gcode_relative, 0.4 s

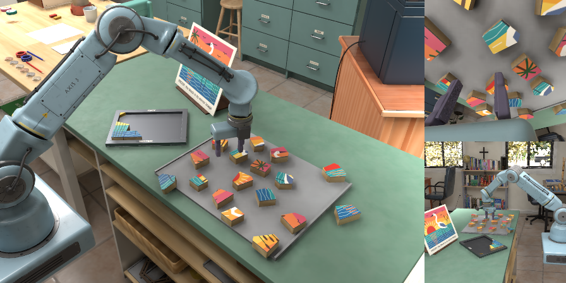R 602 -221 83, 0 0 -100, 87 -50 0, 55. Base. Camera -91 -781 754, 58 56 -59, 69 -73 -1

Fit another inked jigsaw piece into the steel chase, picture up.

G91 G1 X30.2 Y-105.4 Z0.0 A-0.1 B0.0 C-21.7 S54.6
